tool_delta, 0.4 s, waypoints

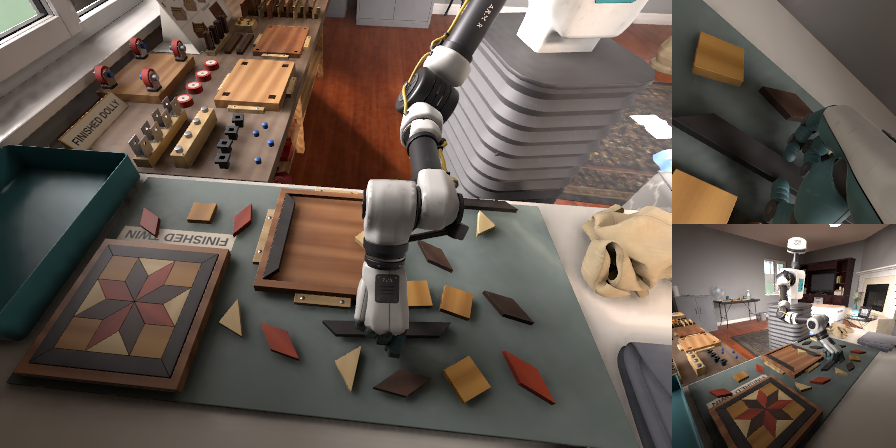R 90 527 203, 0 100 0, -3 0 -100, 9, tips 18 30 106, 19 64 108, 6 44 66, -9 40 59, -21 40 54. Base. Camera 538, 1 77 64, 100 -1 0

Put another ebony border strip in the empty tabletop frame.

R494497471500501500491t501509496i501491496m500501496r499502498l499501497 B500501500
